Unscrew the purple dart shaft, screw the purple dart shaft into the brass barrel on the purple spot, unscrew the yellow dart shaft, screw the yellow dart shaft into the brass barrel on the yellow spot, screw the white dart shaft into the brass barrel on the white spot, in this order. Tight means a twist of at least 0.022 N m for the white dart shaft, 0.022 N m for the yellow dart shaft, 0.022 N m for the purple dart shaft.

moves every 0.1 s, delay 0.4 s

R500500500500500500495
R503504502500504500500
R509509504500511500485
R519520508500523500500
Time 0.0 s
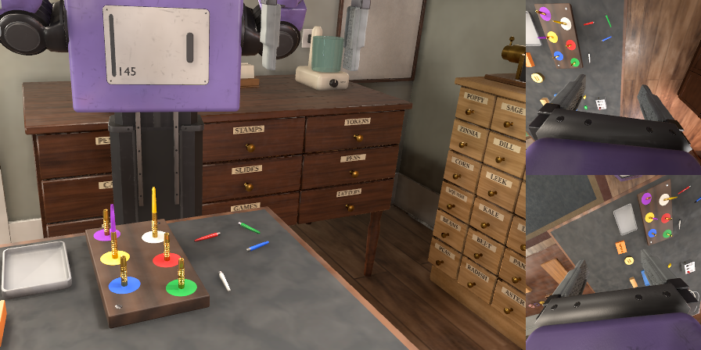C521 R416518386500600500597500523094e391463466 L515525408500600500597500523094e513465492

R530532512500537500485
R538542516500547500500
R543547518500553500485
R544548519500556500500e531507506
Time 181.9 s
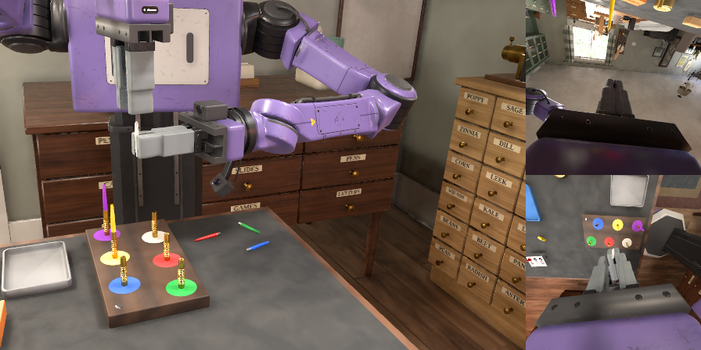C521 R462539400500600500438500578021e388496437 L462550400422497438562500422004e562553496

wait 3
R500500500500492500500
R500501500500482500497
R500502500500466500500e501514494
R500503500500453500500
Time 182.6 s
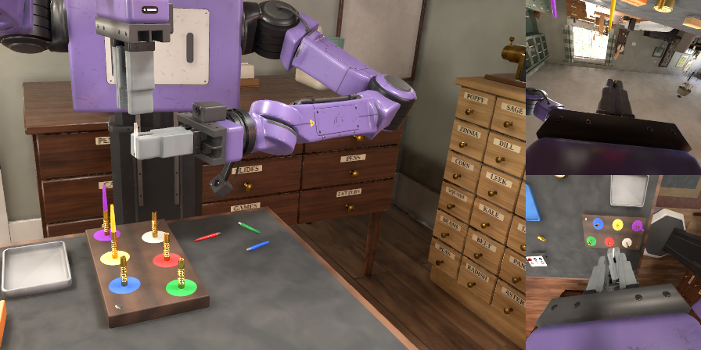C521 R462539400500600500438500578021e388496437 L462550400422497438562500422004e562553496

R500504500500443500500
R500504500500439500500e502523493
R500504501500437500500e503525493
R500505501500438500500e503526494
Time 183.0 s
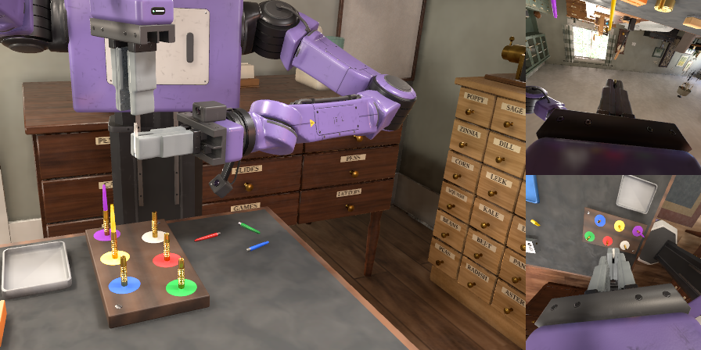C521 R463539401500600500414500551018e388500435 L462550400422497438562500422004e562553496

R500507500500445500497e502523496
R500509500500456500497e501521497
R500510500500472500497e502518497
R500511501500486500500e500513498
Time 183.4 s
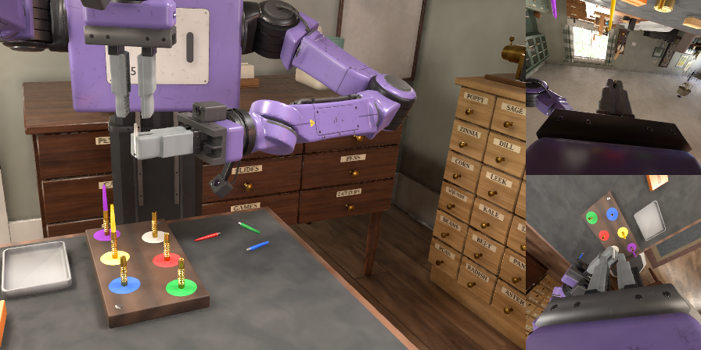C521 R463541401500600500403500476018e389509433 L462550400422498438562500422004e562553496

R500510500
R500507500
hold
R500501500500500500485
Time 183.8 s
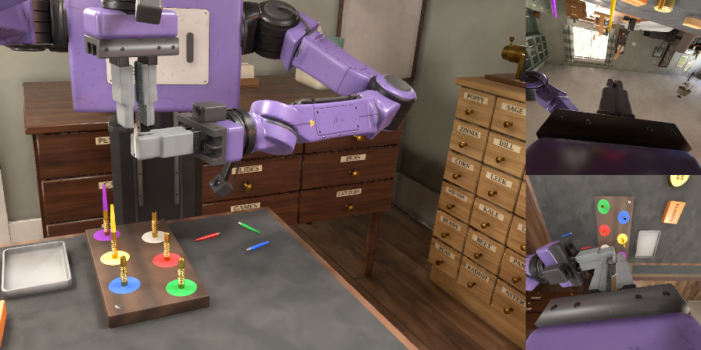C521 R463544401500600500420500440015e389514432 L462550400422497438562500422004e562553496

hold
hold
hold
L500500500499500500526
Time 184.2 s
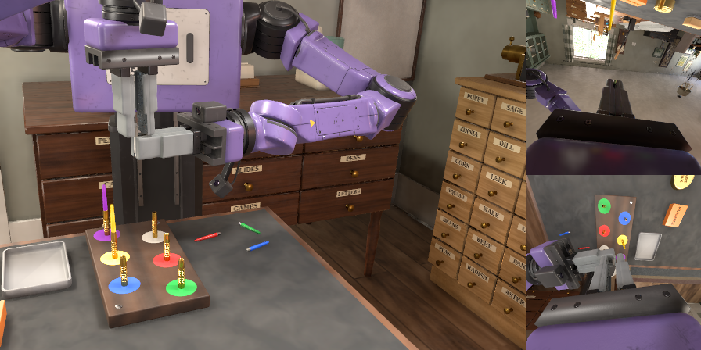C521 R463546400500600500422500438004e389516432 L462550400422498438562500422004e562553496

hold
hold
hold
L502500502
L506500506
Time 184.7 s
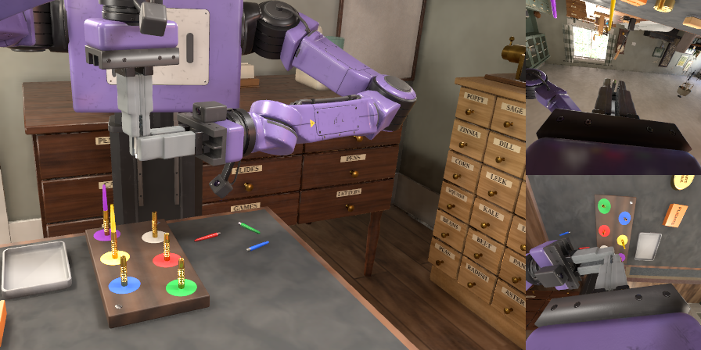C521 R463546400500600500422500438003e389516432 L462550400422497438562500422028e562553496

R500503503500499500500 L514499512
R500508507500498500500 L524499519
R501517513500495500500 L533497524
R501527521500492500500 L541495528
R501536527500489500500 L547492529
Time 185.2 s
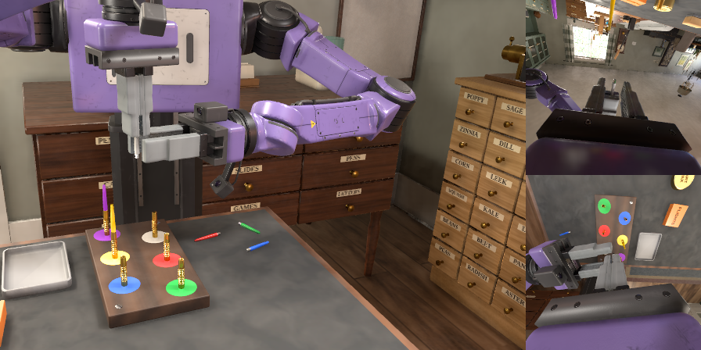C521 R463546400500600500422500438003e389517432 L463550401422497438562500422030e563554499

R502541531500488500500 L552489529
R502540528500489500500e494532501 L553488529e516479550
R502536522500491500500e497530502 L552488528e515469546
R501527514e498524502 L545489523e512465537
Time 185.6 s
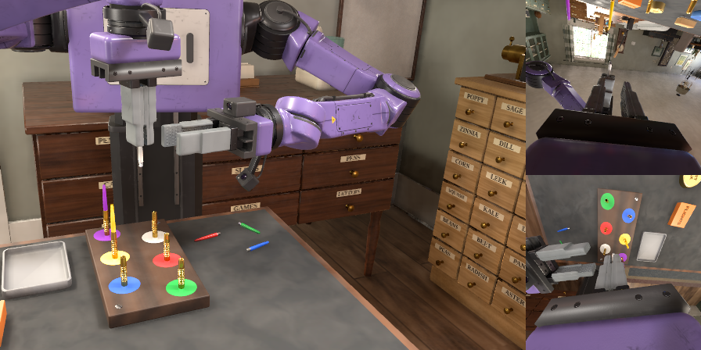C521 R463553406500600500426500432003e386522431 L476549410422497437563500422030e569554514

R500518507500497500500 L533491517e508470527
R499510503 L520493510
L510497505
hold
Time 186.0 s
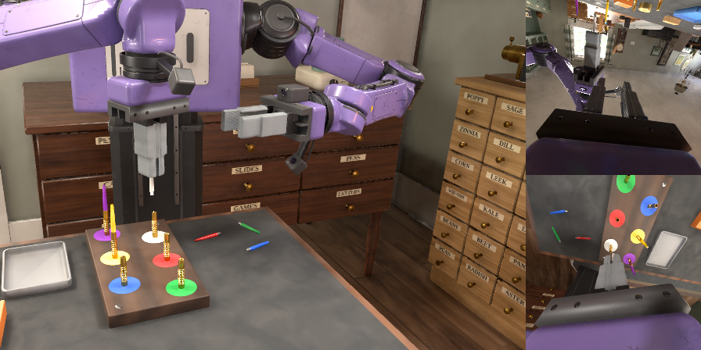C521 R464567415500600500436500423003e384533432 L495545419422498437563500422030e575544531

L501500500
hold
hold
hold
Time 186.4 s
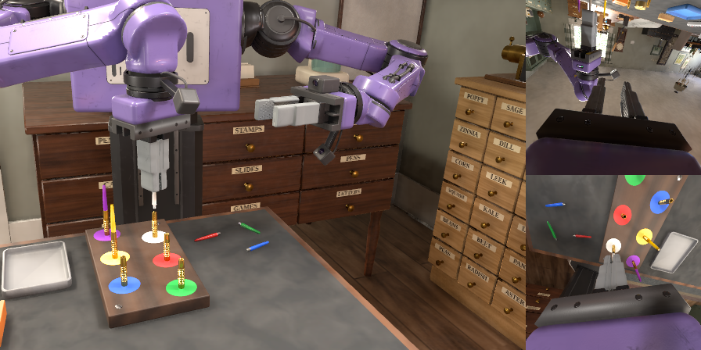C521 R464571416500600500437500422003e384535432 L502543423422497438562499422030e577539535

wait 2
R500501500500481500500
R501503500500462500500e506514502
R501505500501448500500
R501505500500448500500e507523505
R500504500500464500500
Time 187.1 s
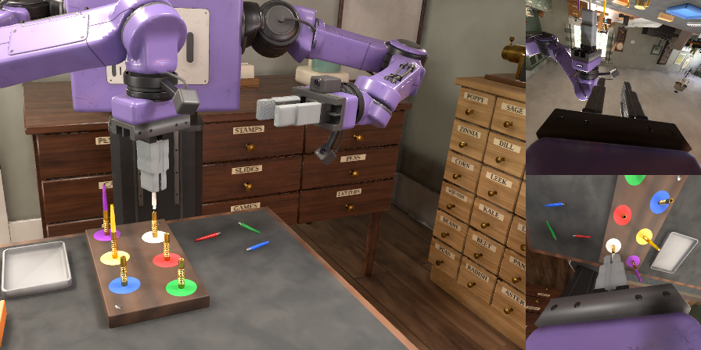C521 R464571416500600500438500422003e384535432 L503543423422497438562500422030e577539535

R499504500
hold
hold
R500502500500500501500
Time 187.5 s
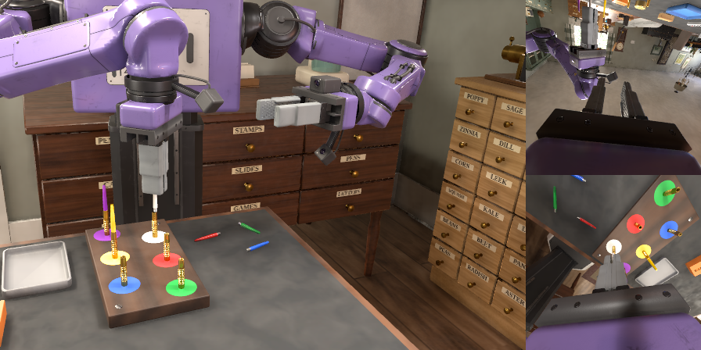C521 R464572416500600500486500401003e385541433 L503543423422497438562500422030e577539535

hold
hold
R500502500500525500500
R500502500500550500500e495484496
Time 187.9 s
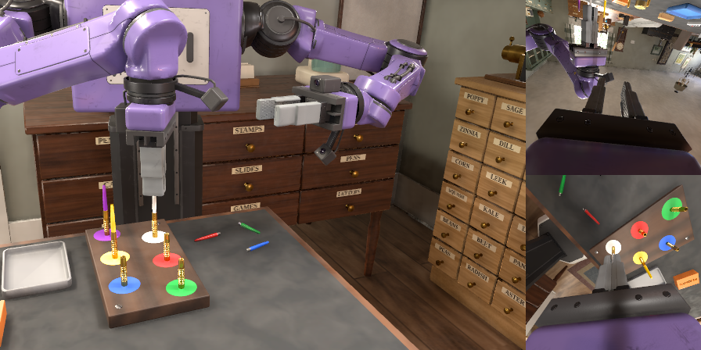C521 R464573416500600500501500400003e386543433 L503543423422497438562500422030e577539535

R500502500500568500500
R499502500501572500500e493479496
R499502500501573500500
R499502500501573500500e494480498
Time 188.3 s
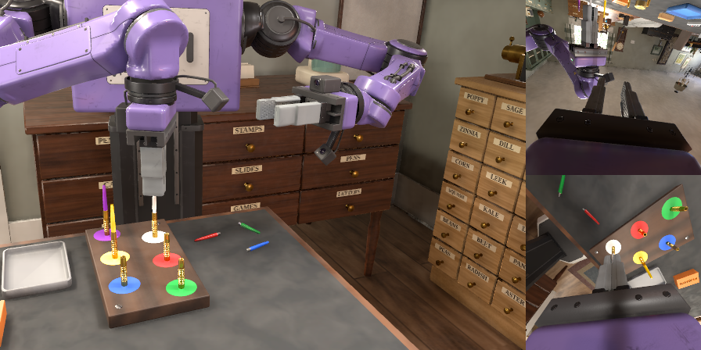C521 R464573416500600500495500400003e386542433 L503543423422497438562500422030e577539535

R499502501500572501500
R499502501500572501500e496479499
R500502501501572501500
R500502501501572500500e498479500
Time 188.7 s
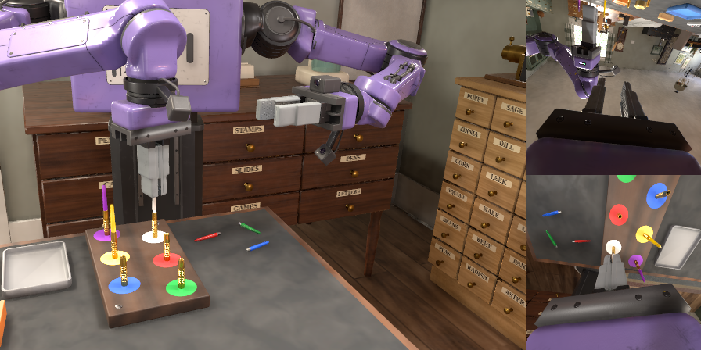C521 R464573416500600500415500448003e382532432 L503543423422497438562500422030e577539535

R500502501501572500500
R500502501500571500500e500479501
R500502501501571500500
R500502501501572500500e500476503
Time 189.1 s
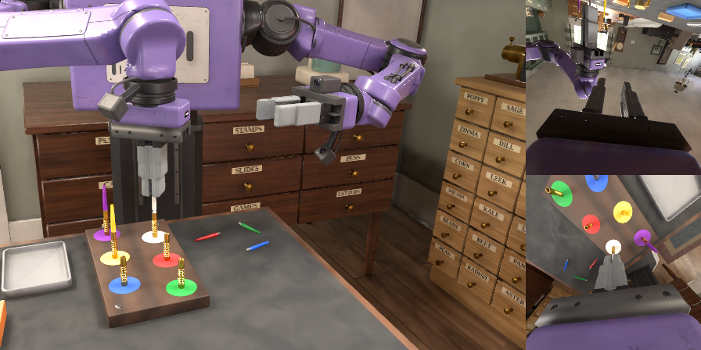C521 R464573416500600500406500535003e382523431 L503543423422497438562500422030e577539535

R500502501501572500500e501476504
R500501501501572501500e504478504
R500501501501571501500
R500501501501571501500e506475506
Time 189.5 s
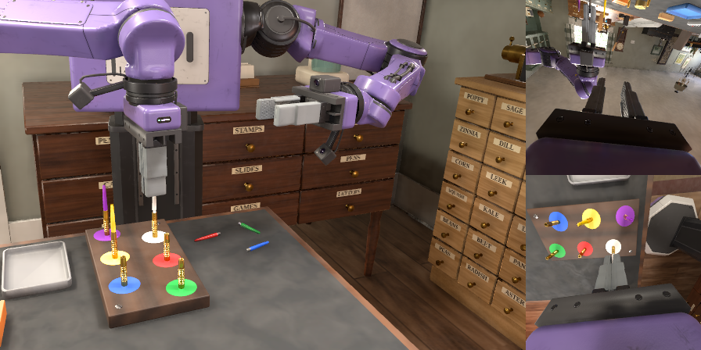C521 R464573416501600500468500595003e381515432 L503543423422497438562499422030e577539535

R501501501500571500500e506476507
R501501501500571500500
R501501501500571500500e508477508
R501501501501571500500
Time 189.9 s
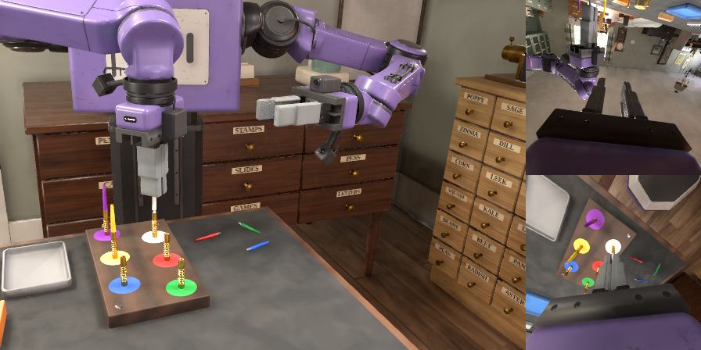C521 R464573416500600500555500584003e383506434 L503543423422497438562500422030e577539535

R501501500501572500500e509477510
R501501500500568500500 L500500500
R501499500500547500500
R501497500e502492505
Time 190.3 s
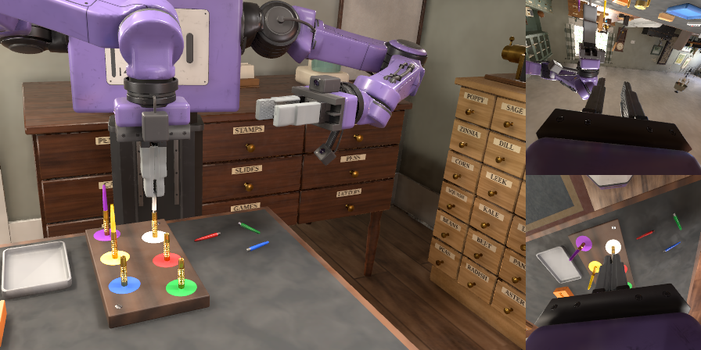C521 R464573416500600499598500521003e385499436 L502543423422497438562499422030e577539535

hold
hold
hold
hold
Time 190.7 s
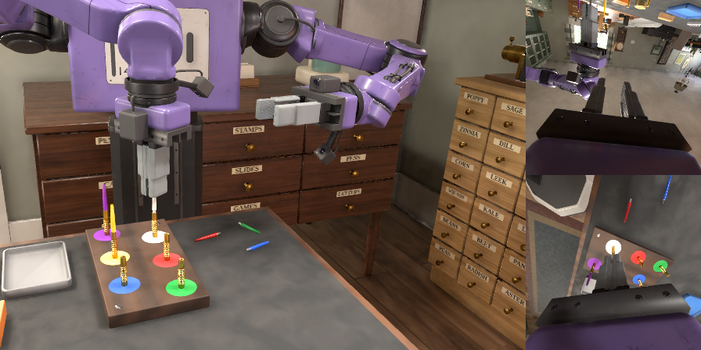C521 R464573416499600500580501440003e389490440 L503543423422497438562500422030e577539535

hold
R501497500499500500513
hold
hold
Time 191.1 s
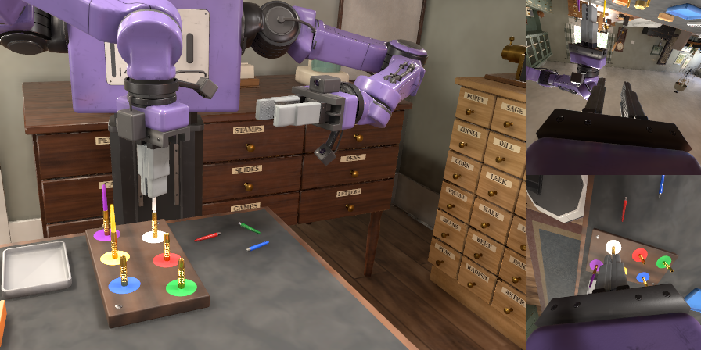C521 R464573416499600500579501439003e389491440 L502543423422497438562500422030e577539535

R500497500500500499500
hold
hold
R500501501500496500500
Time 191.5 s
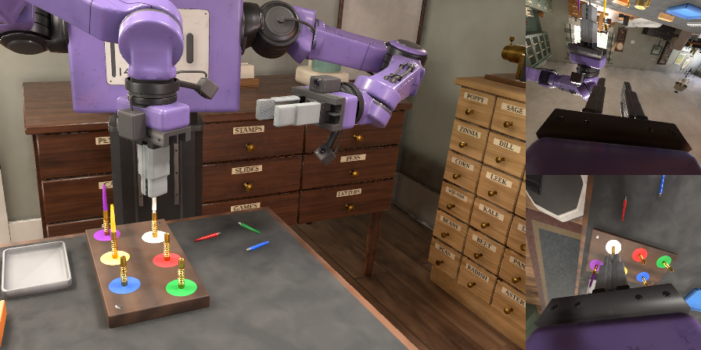C521 R464573416499600500579501439003e389490440 L502543423422497438562500422030e577539535

R500502500500475500500
R500503500500451500500e492519490
R499504500500435500500
R499504500500430500500e490529487
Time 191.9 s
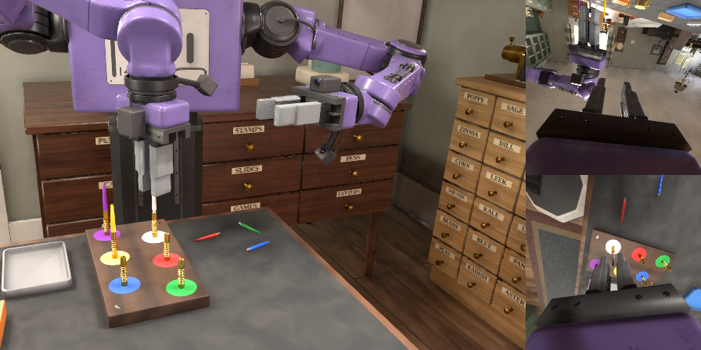C521 R464572416500600500580500440016e388490440 L503543423422497438562500422030e577539535

R499504500500429500500e491528489
R500504501500429500500e492529490
R499504500500429500500e494527492
R500504500500429500500e495527493
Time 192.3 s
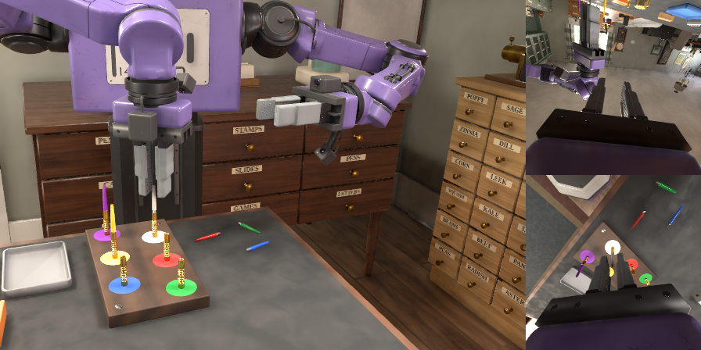C521 R464573416500600500600500505016e385498436 L503543423422497438562500422030e577539535

R499504500500429500500e496526494
R500504500500429500500e497526495
R500504500500428500500e498525496
R500504500500428500500e498525497
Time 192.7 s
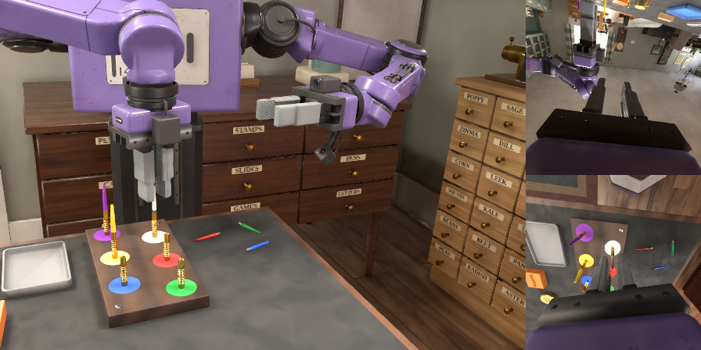C521 R464574417500600500567500574016e383505434 L503543423422497438562500422030e577539535

R500504500499429500500e498524498
R500505500500429500500e499526498
R500504500500429500500e501524499
R500504500500429500500e502525500
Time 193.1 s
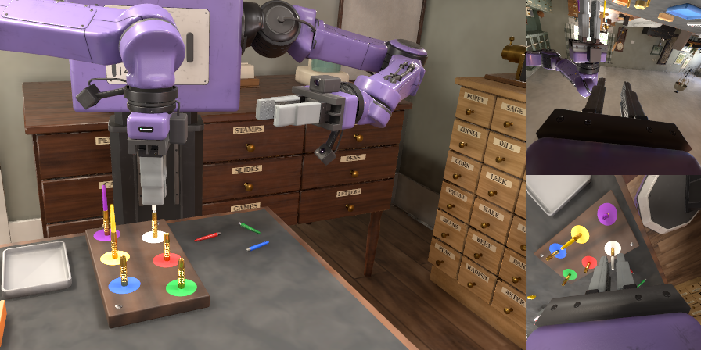C521 R464576416500600501472499596016e382517432 L503543423422497438562500422030e577539535

R500503500499429500500e500525501
R500501500500429499500
R500500500500429500500e502521502
R500500500500429500500
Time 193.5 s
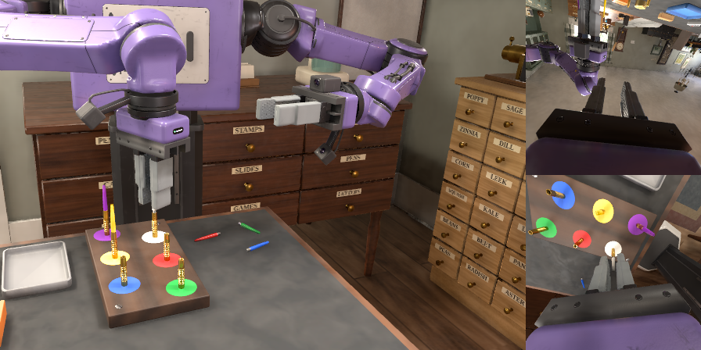C521 R464577417500600501408499539016e382526431 L502543423422497438562500422030e577539535

R500500500500428500500e504522503
R500500501500428500500e504524504
R500501501500429500500
R500500500500433500484e505522505
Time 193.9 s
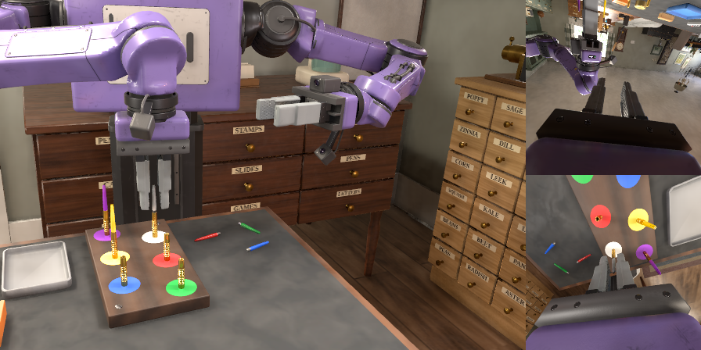C521 R464577416500600500412500452016e382534432 L503543423422497438562500422030e577539535

R500500500500454500500
R500500500500477500500
hold
R500500501500504500500
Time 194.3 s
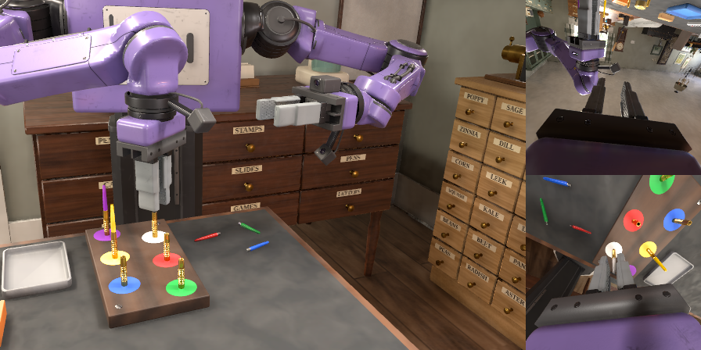C521 R464578417500600500471500404016e384540433 L503543423422497438562500422030e577539535

R500501501500526500500
R500501501500549500500e495486497
R500501501500565500500
R500501501500570500500e495479496
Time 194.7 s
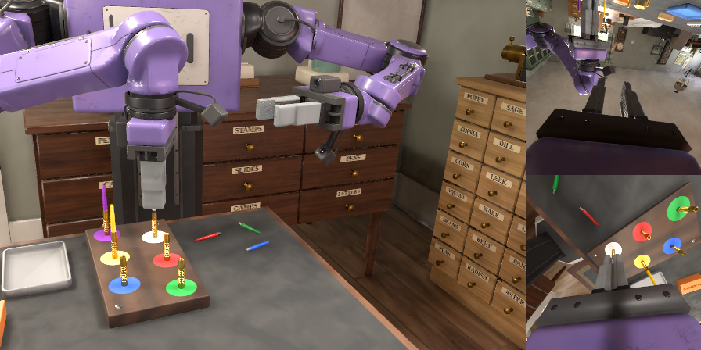C521 R464577416500600500501500400004e385544434 L503543423422497438562500422030e577539535

R500501501501572500500e496478496
R500501501501572500500
R500501501501572500500e496480498
R500501501500572500500
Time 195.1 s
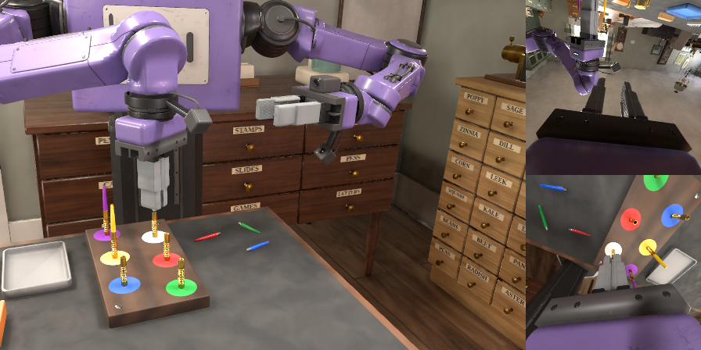C521 R464578416500600499437500423004e383537432 L502543423422497438562500422030e577539535

R500501501500572500500e498481499
R500501501500572500500
R500501501501572500500e500478500
R500501501501572500500e502479500
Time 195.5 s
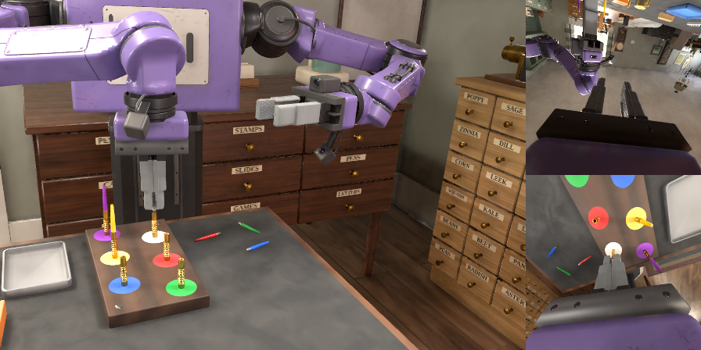C521 R464578416500600500400500502004e382530431 L502543423422497438562500422030e577539535

R501501501501572500500
R501501501501571500500e502477502
R501501501500571500500e502477503
R501500501501571500500
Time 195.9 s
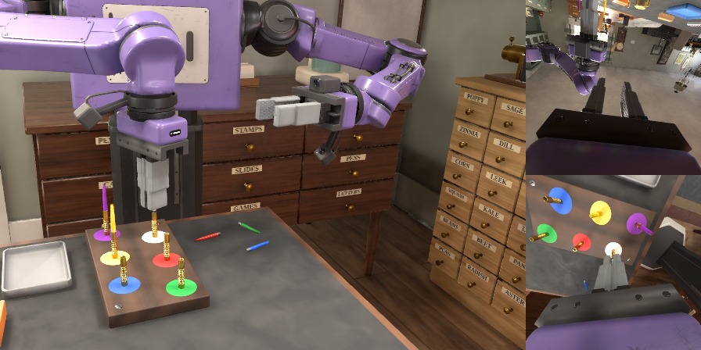C521 R464578416500600500439501580004e381522431 L502543423422497438562500422030e577539535

R501500501501571500500e503477504
R501500501501571500500e505479504
R501500501500571500500
R501500501500572500500e506477506
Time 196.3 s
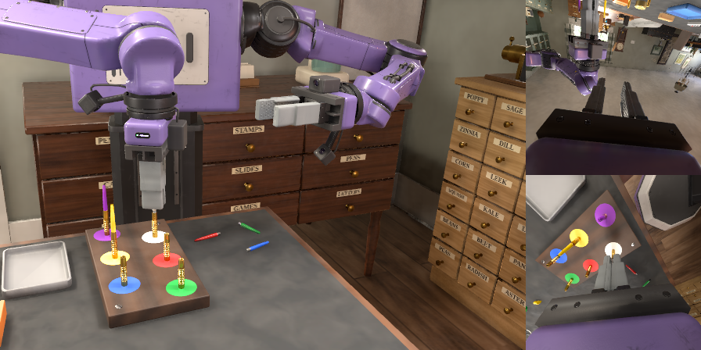C521 R464578416500600500524500597004e382513432 L502543423422497438562499422030e577539535

R501500501500572500500
R500500500500571500500e508477508
R500500500500571500500
R500500500500567500500e509479509
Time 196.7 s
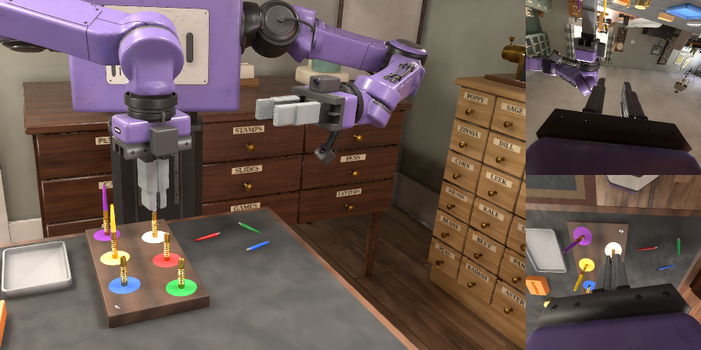C521 R464578416500600500591500542004e384504434 L502543423422497438562499422030e577539535

R500500500500547500500
hold
hold
hold
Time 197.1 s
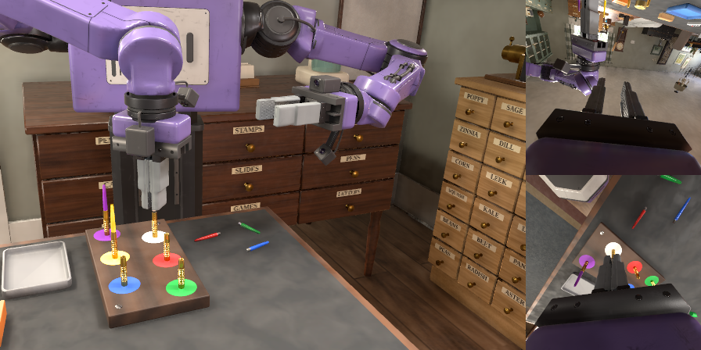C521 R464578416500600500594500465004e386498436 L502543423422497438562500422030e577539535

hold
R500500500500500500512
hold
hold
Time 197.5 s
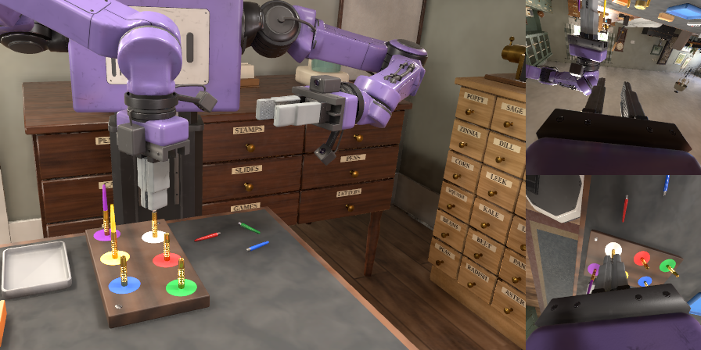C521 R464578416500600500579500439004e388494438 L503543423422497438562500422030e577539535

hold
R500500500500487500500
R500500501500463500500e494513494
R500500500500442500500
R500500500500431500500e490525490
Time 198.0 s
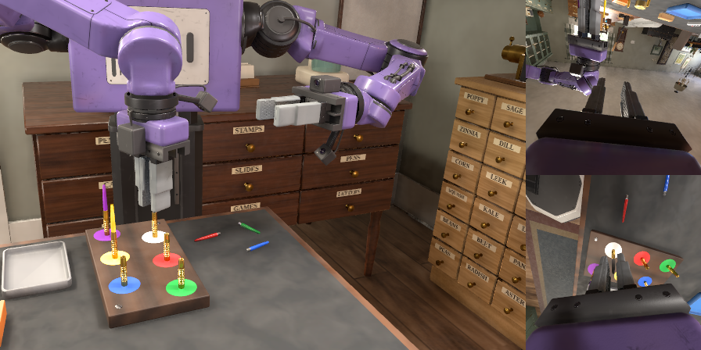C521 R464578416500600500579500439016e388494438 L503543423422497438562500422030e577539535

R500500500500429500500
R500501500500428500500e492527491
R500501500500429500500
R500501500500429500500e495528493
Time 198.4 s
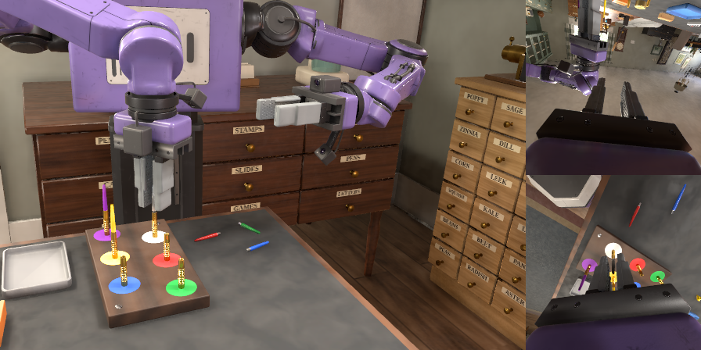C521 R464578417500600500598500483016e386499436 L503543423422497438562500422030e577539535

R500500500500429500500
R499500500500429500500e495524496
R500500500500429500500e496522497
R500500500500429500500e499523497
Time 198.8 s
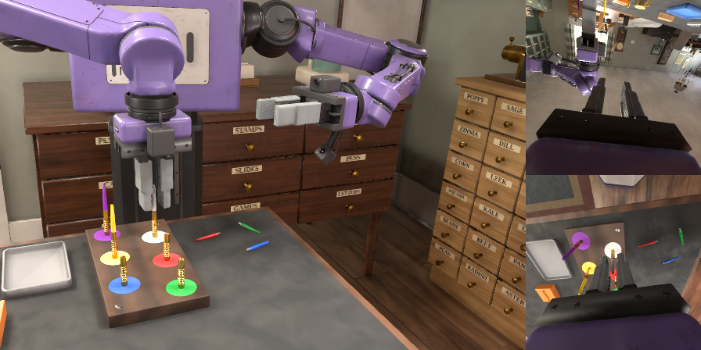C521 R464578416500600500575500566016e383508433 L503543423422497438562500422030e577539535

R500500500500429500500e498523498
R500500500500428500500e500524498
R500500500500428500500
R500500500500429500500e500523500
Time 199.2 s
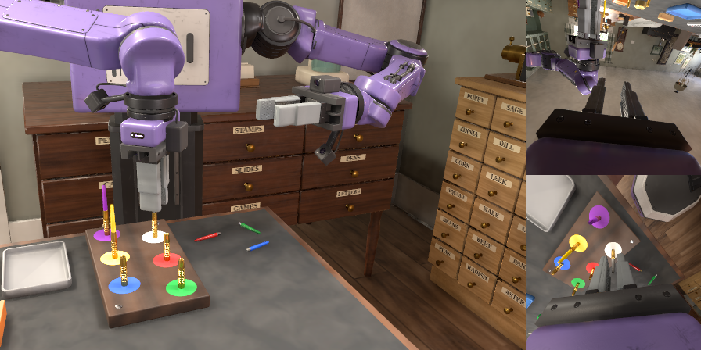C521 R464578417500600500495500600016e382517432 L503543423422497438562500422030e577539535

R500501500499429500500
R500501501500429500500e502523501
R500499500500429500500
R500500501500429500500e502525503
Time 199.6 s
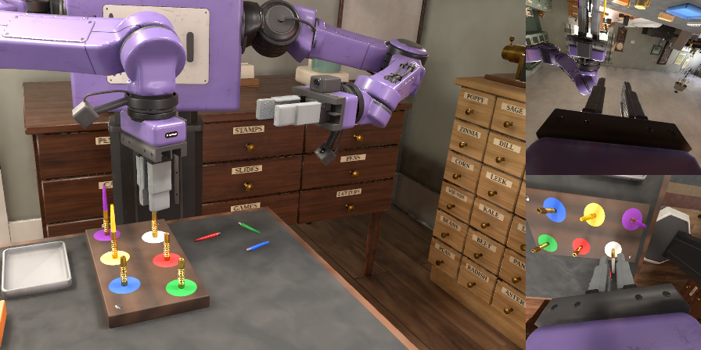C521 R464578416500600501419500558016e382525431 L503543423422497438562500422030e577539535

R500500500500429499500
R500501500500428499500e504526504
R500501500500429500500
R500500500500429500500e506523505
